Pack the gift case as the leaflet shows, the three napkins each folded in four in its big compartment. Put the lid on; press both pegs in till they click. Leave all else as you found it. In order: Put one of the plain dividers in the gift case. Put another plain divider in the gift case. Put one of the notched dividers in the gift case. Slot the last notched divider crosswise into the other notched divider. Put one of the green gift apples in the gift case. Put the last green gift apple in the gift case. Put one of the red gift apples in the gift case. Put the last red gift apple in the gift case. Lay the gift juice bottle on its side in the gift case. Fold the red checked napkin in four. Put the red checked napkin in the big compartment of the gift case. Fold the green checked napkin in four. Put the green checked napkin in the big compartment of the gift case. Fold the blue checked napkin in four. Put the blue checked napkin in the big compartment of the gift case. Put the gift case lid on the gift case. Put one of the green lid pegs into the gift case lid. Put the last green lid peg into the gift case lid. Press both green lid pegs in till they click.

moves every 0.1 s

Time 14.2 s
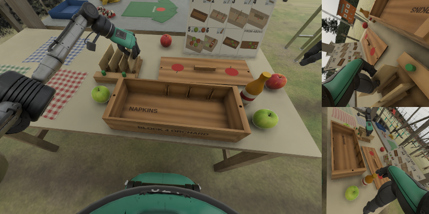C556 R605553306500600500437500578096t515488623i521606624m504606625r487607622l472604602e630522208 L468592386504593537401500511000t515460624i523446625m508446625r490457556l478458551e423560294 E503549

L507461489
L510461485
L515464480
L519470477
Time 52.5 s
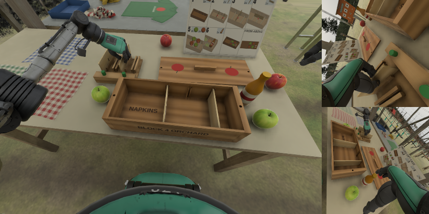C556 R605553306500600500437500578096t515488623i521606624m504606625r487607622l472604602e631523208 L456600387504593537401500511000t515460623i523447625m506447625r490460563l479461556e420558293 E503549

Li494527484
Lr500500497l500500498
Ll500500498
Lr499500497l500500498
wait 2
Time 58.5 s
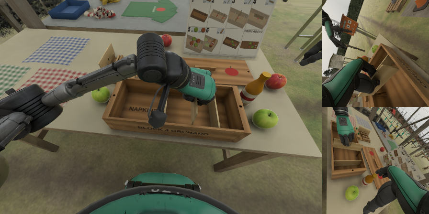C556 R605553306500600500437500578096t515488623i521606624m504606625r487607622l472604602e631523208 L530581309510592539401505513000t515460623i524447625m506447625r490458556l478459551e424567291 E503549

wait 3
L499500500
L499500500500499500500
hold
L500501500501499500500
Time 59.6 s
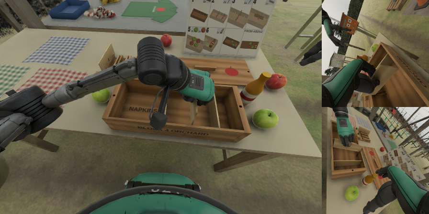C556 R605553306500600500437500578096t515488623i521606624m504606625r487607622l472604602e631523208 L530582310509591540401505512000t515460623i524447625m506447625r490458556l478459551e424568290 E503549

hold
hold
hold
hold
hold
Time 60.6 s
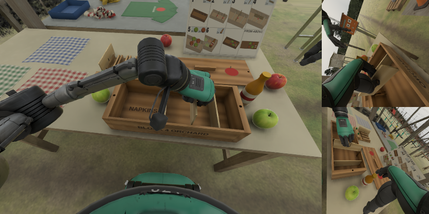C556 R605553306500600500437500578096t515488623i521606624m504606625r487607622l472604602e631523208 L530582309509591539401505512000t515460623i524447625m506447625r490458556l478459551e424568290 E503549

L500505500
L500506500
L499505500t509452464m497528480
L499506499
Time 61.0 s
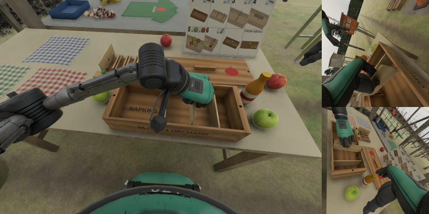C556 R605553306500600500437500578096t515488623i521606624m504606625r487607622l472604602e631523208 L530585309509591540401505512000t515460623i524447625m506447625r490458556l478459551e423569290 E503549

L500505499
L500506499
L500505500
L500505500
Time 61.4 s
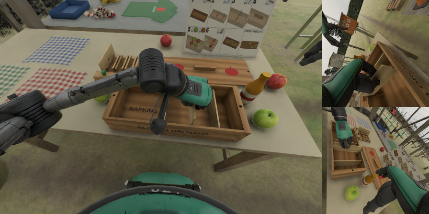C556 R605553306500600500437500578096t515488623i521606624m504606625r487607622l472604602e631523208 L530587309509591540401505512000t515460623i524447625m506447625r490458556l478459551e423570289 E503549

L500505500
L500506500
L500506500
L500506500
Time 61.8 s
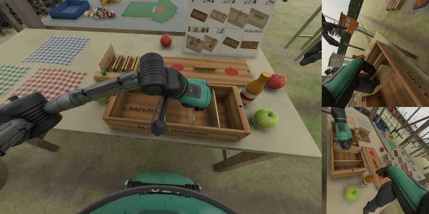C556 R605553306500600500437500578096t515488623i521606624m504606625r487607622l472604602e631523208 L530590309509591540401505512000t515460623i524447625m506447625r490458556l478459551e423571288 E503549

L500505500
L500505500
L500505499
L500505499
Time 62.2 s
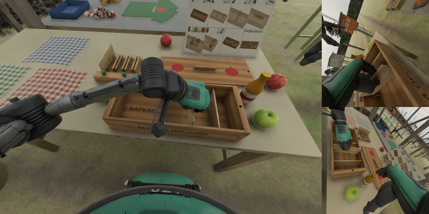C556 R605553306500600500437500578096t515488623i521606624m504606625r487607622l472604602e631523208 L530592309509591540401505512000t515460623i524447625m506447625r490458556l478459551e422572287 E503549

L500505500
L500506500
L500506500
L499506500
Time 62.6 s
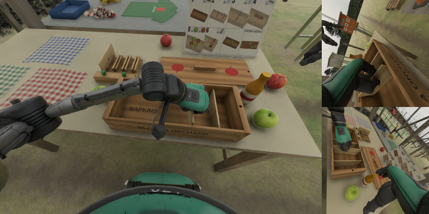C556 R605553306500600500437500578096t515488623i521606624m504606625r487607622l472604602e631523208 L530594309509591540401505512000t515460623i524447625m506447625r490458556l478459551e422573286 E503549

L499505500
L500505500
L500505500
L500506500
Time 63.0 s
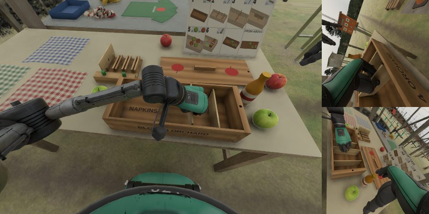C556 R605553306500600500437500578096t515488623i521606624m504606625r487607622l472604602e631523208 L530596309509591540401505512000t515460623i524447625m506447625r490458556l478459551e422574286 E503549

L500506500
L500506500
L500505499
L500505499
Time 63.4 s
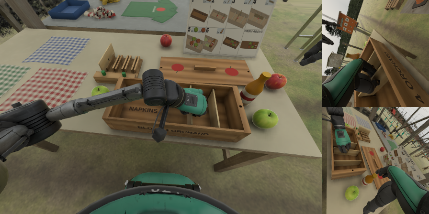C556 R605553306500600500437500578096t515488623i521606624m504606625r487607622l472604602e631523208 L530599309509591540401505512000t515460623i524447625m506447625r490458556l478459551e421575285 E503549

L500505499
L500505500
L500505500
L500504500
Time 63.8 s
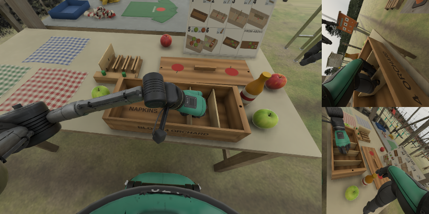C556 R605553306500600500437500578096t515488623i521606624m504606625r487607622l472604602e631523208 L530601309509591540401505512000t515460623i524447625m506447625r490458556l478459551e421575284 E503549

L500503500
hold
hold
L500500500
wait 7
Lt505461477i495520490m498522486
L500501500t501485495i498507497m499508496
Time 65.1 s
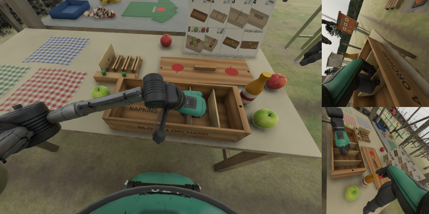C556 R605553306500600500437500578096t515488623i521606624m504606625r487607622l472604602e631523208 L530601309509591540401505512000t515460623i523447625m506447625r490458556l478459551e421575284 E503549

Lt500501500i501500500m500499500
L500502500i501499500
Lt500501500i500498500m500498500
hold
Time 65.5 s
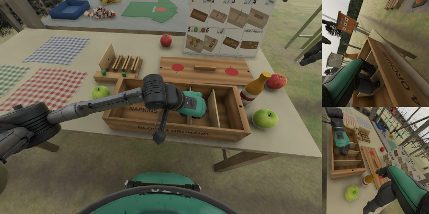C556 R605553306500600500437500578096t515488623i521606624m504606625r487607622l472604602e631523208 L530602309509591540401505512004t515463624i524445625m506445625r490458556l478459551e421576284 E503549

Lt501502499i500497499m500497499
Lt501502499i500498500m500498500
L500499500
Lm500498500r500502503l500501501
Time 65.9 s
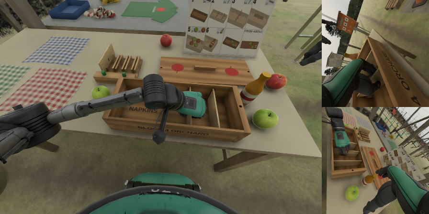C556 R605553306500600500437500578096t515488623i521606624m504606625r487607622l472604602e631523208 L530602309509591540401505512008t515465623i524442625m506442625r490458556l478459551e421576284 E503549

Lt500503501i500497500m500496500r500502506l501502505
L500499500r500501505l500501504
Lt500504501i500495500m500496500r500500503l501501506
Li500496500m500497500r500500502
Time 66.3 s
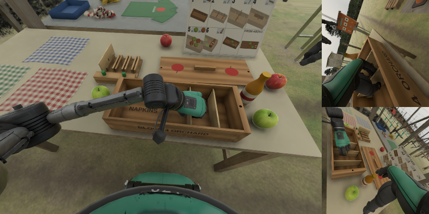C556 R605553306500600500437500578096t515488623i521606624m504606625r487607622l472604602e631523208 L530602309509591540401505512016t515469624i524438625m506438625r490459562l479461557e421576284 E503549

L500499500t500503500i500496500m500497500r500500502l501500504
Lr500500502l500500502
Lr500500502
Lr500500502
hold
Lr500500501
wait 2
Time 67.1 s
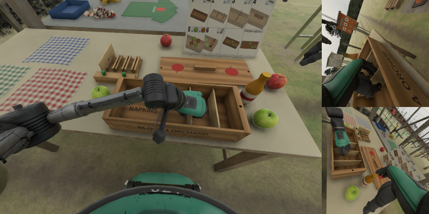C556 R605553306500600500437500578096t515488623i521606624m504606625r487607622l472604602e631523208 L530601309509591540401505512020t515471624i524435625m506435625r490460566l479461560e421575284 E503549

L500496500
L499491500
L499483500
L499477500
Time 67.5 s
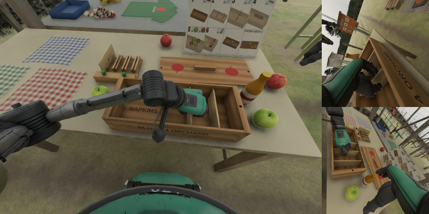C556 R605553306500600500437500578096t515488623i521606624m504606625r487607622l472604602e631523208 L530598309509591540401505512021t515471624i524435625m506435625r490460566l479461560e421574285 E503549

L497471502
L493470506
L486472513
L479476519
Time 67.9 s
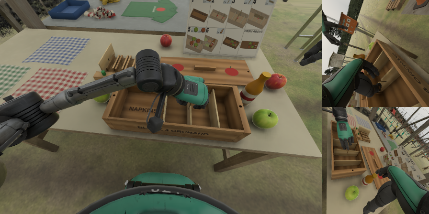C556 R605553306500600500437500578096t515488623i521606624m504606625r487607622l472604602e631523208 L527587312509591540401505512021t515471624i524435625m506435625r490460566l479461560e420570288 E503549

L472481524
L467486528
L464492530
L462496530
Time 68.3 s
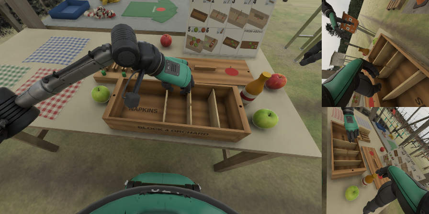C556 R605553306500600500437500578096t515488623i521606624m504606625r487607622l472604602e631523208 L515581322509591540401505512021t515471624i524435625m506435625r490460566l479461560e411564285 E503549

L462499529
L461500530501499501500
L462501530
L461501530
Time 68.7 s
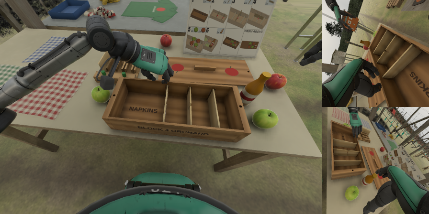C556 R605553306500600500437500578096t515488623i521606624m504606625r487607622l472604602e631523208 L500581334509591540401504512021t515471624i524435625m506435625r490460566l479461560e403562280 E503549

L461501530500500501500
L461501529
L462501529500500501500
L462501529
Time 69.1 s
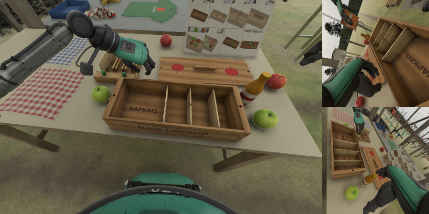C556 R605553306500600500437500578096t515488623i521606624m504606625r487607622l472604602e631523208 L484581345508591540401504512021t515471624i524435625m506435625r490460566l479461560e398559276 E503549

L461501530501499501500
L461501530501499502500
L461501529
L462501529
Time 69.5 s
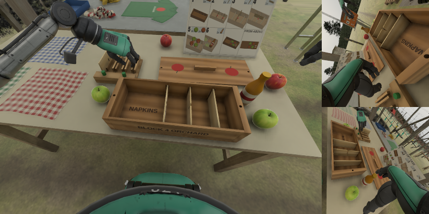C556 R605553306500600500437500578096t515488623i521606624m504606625r487607622l472604602e631523208 L468581357507591541401502511021t515471624i524435625m506435625r490460566l479461560e397558276 E503549

L462500530e502493506
L462500530500500501500
L461500529
L461501529501500501500
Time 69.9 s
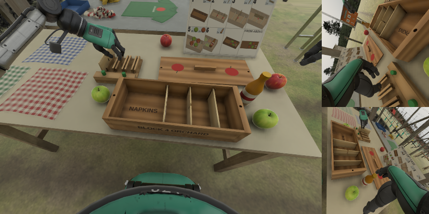C556 R605553306500600500437500578096t515488623i521606624m504606625r487607622l472604602e631523208 L452581369507591541401502511021t515471624i524435625m506435625r490460566l479461560e399556279 E503549

L463502529
L465504529501499502500
L468506527
L472509526
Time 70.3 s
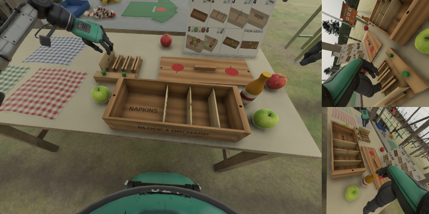C556 R605553306500600500437500578096t515488623i521606624m504606625r487607622l472604602e631523208 L438583380505591542401501511021t515471624i524435625m506435625r490460566l479461560e405553285 E503549

L478513522
L484515517
L490516510
L494517505
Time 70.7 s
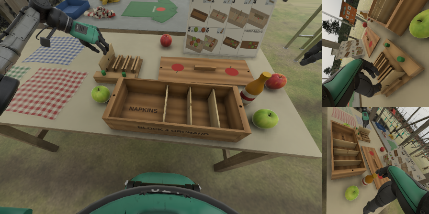C556 R605553306500600500437500578096t515488623i521606624m504606625r487607622l472604602e631523208 L431589387505591542401501511021t515471624i524435625m506435625r490460566l479461560e412551291 E503549

L498517502
L499516501
L500515500
L500515500
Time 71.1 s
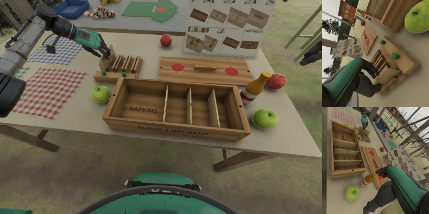C556 R605553306500600500437500578096t515488623i521606624m504606625r487607622l472604602e631523208 L430595388505591542401500511021t515471624i524435625m506435625r490460566l479461560e413552292 E503549

L500513500
L500510500
L500507500
L500505499
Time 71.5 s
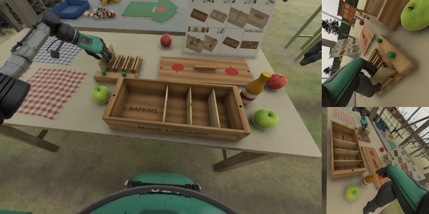C556 R605553306500600500437500578096t515488623i521606624m504606625r487607622l472604602e631523208 L430600388505591542401500511021t515471624i524435625m506435625r490460566l479461560e414554292 E503549

hold
hold
hold
Lt500498500i500502500m500503500
Lt500496500i500504500m500505500
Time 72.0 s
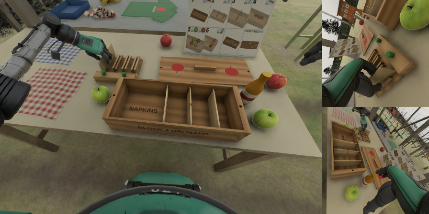C556 R605553306500600500437500578096t515488623i521606624m504606625r487607622l472604602e631523208 L430601387505591542401500511020t515471624i524436625m506436625r490460566l479461560e414554292 E503549

Lm500505500
Lt500497500i500504500m500505500
Lt500497500i500504500m500505500
Lt500497500i500504500m500505500
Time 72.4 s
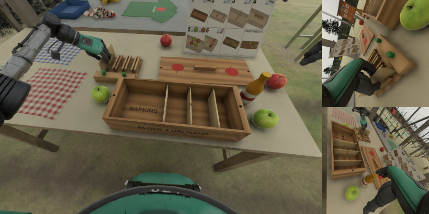C556 R605553306500600500437500578096t515488623i521606624m504606625r487607622l472604602e631523208 L430601387505591542401500511009t515466624i524441625m506443625r490460566l479461560e414554292 E503549

Lt500497500i500504500m500505500
L500500500t500497500i500504500m500505500
Lt500497500i500505500m500502500
Lt500501500i500505500m500500499
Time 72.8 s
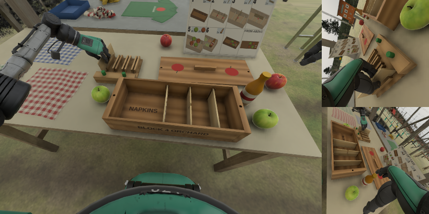C556 R605553306500600500437500578096t515488623i521606624m504606625r487607622l472604602e631523208 L430601388505591542401500511003t515464624i524446625m506447626r490460566l479461560e414554292 E503549

Lt501490497i498504498m500506497
Lt504468484i496514492m498517490r500500498l500500498
Lt508451467i494523486m497525483r500500497l501500497
Lt509449461i493525485m496527481
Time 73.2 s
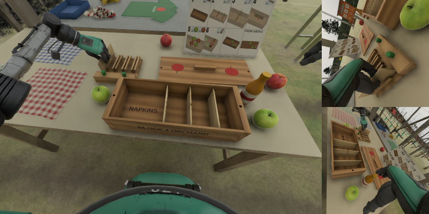C556 R605553306500600500437500578096t515488623i521606624m504606625r487607622l472604602e631523208 L430601388505591542401500511000t516462623i524448624m507448625r490460564l479461558e414554292 E503549

Lt509450462i493525485r500500497l501499497
Lr500500497
Lm497528480l500500498
Lt509451463i493526485r500500497l500500498
hold
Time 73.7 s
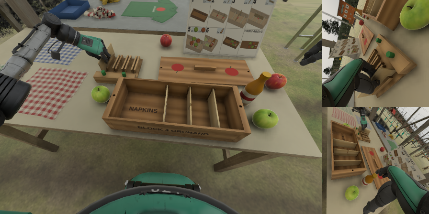C556 R605553306500600500437500578096t515488623i521606624m504606625r487607622l472604602e631523208 L431601387505591542401500511000t515461623i524448625m506448625r491460559l479460554e414554292 E503549

Lm497528480r500499497l500499498
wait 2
Lr499499499l500499499
hold
L500497500
L500494500r500499499
L499488500
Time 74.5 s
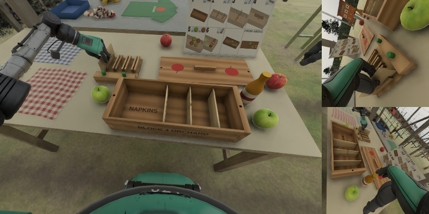C556 R605553306500600500437500578096t515488623i521606624m504606625r487607622l472604602e631523208 L431600387505591542401500511000t515461623i524448625m506448625r490458556l478458551e414554292 E503549

L499483500
L500475499
L501469496
L504464491e483492491
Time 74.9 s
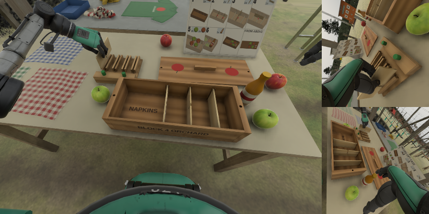C556 R605553306500600500437500578096t515488623i521606624m504606625r487607622l472604602e631523208 L431591387505591542401500511000t516461623i524447625m506448625r490457556l478458551e412552291 E503549

L507464485
L513467478
L518471473500498499500
L524478471500495500500
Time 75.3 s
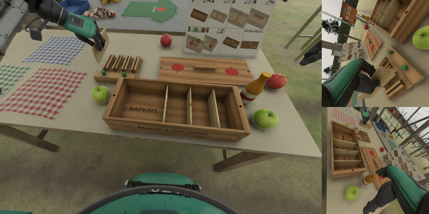C556 R605553306500600500437500578096t515488623i521606624m504606625r487607622l472604602e631523208 L435578379504591542400500510000t516461623i524447625m506448625r490457556l478458551e403551284 E503549

L529484471500492500500
L535491472499488500500
L539495474499485499500
L542498474500483499500e488499486
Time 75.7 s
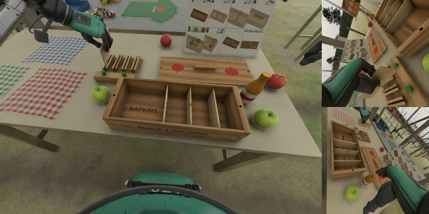C556 R605553306500600500437500578096t515488623i521606624m504606625r487607622l472604602e631523208 L448573368497591542400499494000t516461623i524447625m506448625r490457556l478458551e396553276 E503549

L542499475500482499500
L541499474500482499500
L541500475500482499500
L541499475500482499500
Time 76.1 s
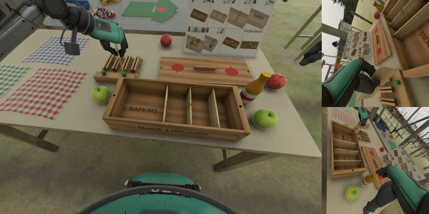C556 R605553306500600500437500578096t515488623i521606624m504606625r487607622l472604602e631523208 L464573358487591540405500469000t516461623i524447625m506448625r490457556l478458551e394553274 E503549

L542499475500483500500
L541499475500483500500
L541500476500482500500
L541499476500481500500
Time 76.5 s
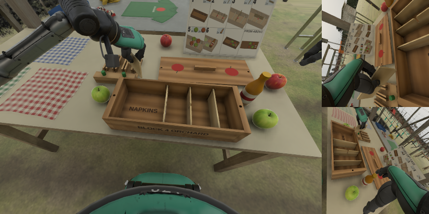C556 R605553306500600500437500578096t515488623i521606624m504606625r487607622l472604602e631523208 L480573349478591536415500448000t516461623i524447625m506448625r490457556l478458551e400555281 E503549

L541499476500482500500
L541498476500482500500
L540499476500482500500
L541499475500482500500t508452464m497528479e549500526
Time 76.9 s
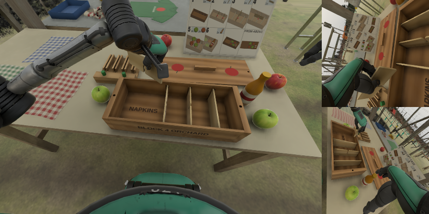C556 R605553306500600500437500578096t515488623i521606624m504606625r487607622l472604602e631523208 L496573339470591529431500428000t516461623i524447625m506448625r490457556l478458551e416558291 E503549

L540499476500482500500
L540499476500482500500
L540499476500482500500e557492516
L541499476500482500500e554477515
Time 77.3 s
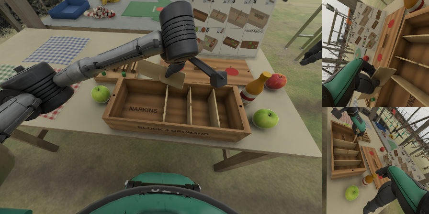C556 R605553306500600500437500578096t515488623i521606624m504606625r487607622l472604602e631523208 L512573329464591521451500413000t515461623i524447625m506448625r490457556l478458551e437557299 E503549

L541499477500482500500e550456515
L540500476500482500500e549444511
L538500477500482500500e551443503
L534501480500484500500e548455496
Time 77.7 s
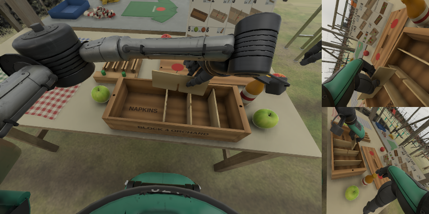C556 R605553306500600500437500578096t515488623i521606624m504606625r487607622l472604602e631523208 L528573319459590511474500404000t515461623i524447625m506448625r490457556l478458551e458537304 E503549

L529502483500486500500e541469492
L520506487500490500500e530481492
L513508492500494499500e519487494
L506512496e508492497
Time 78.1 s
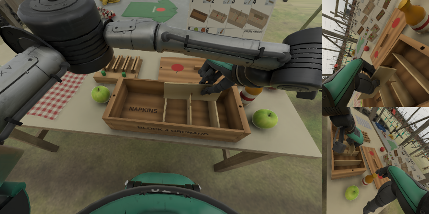C556 R605553306500600500437500578096t515488623i521606624m504606625r487607622l472604602e630523208 L537575314457590506489501401000t515461623i524447625m506448625r490457556l478458551e471528301 E503549

L501513499e503497499
L500512500e500501500
L500510500e501503500
L500508500
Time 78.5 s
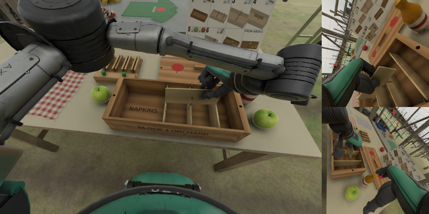C556 R605553306500600500437500578096t515488623i521606624m504606625r487607622l472604602e631523208 L538580314458591505489501401000t515461623i524447625m506448625r490457556l478458551e472528301 E503549

L500504500
L499502500
hold
hold
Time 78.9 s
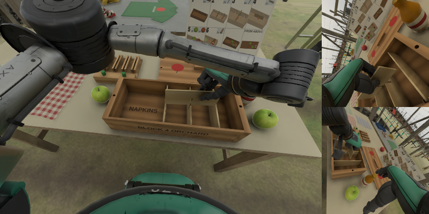C556 R605553306500600500437500578096t515488623i521606624m504606625r487607622l472604602e631523208 L538582314458591505489501401000t515461623i524447625m506448625r490457556l478458551e472528301 E503549

hold
L501501500
L502502500502502500500
L502503500503503500500
L502503500503504499500
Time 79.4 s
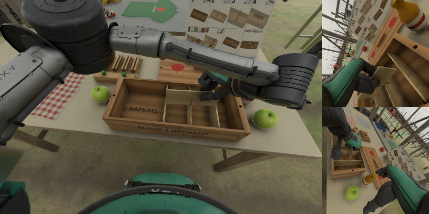C556 R605553306500600500437500578096t515488623i521606624m504606625r487607622l472604602e631523208 L539582314458590508487503401000t515461623i524447625m506448625r490457556l478458551e472528301 E503549

L502503500502503499500
L501503501502503499500
hold
L500501500
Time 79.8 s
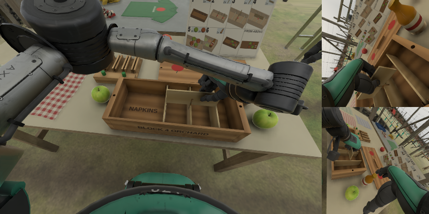C556 R605553306500600500437500578096t515488623i521606624m504606625r487607622l472604602e631523208 L539584314460591512483505402000t515461623i524447625m506448625r490457556l478458551e471528301 E503549

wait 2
L500500500t508452465m497529478
L500501500
L500503500
L500504500
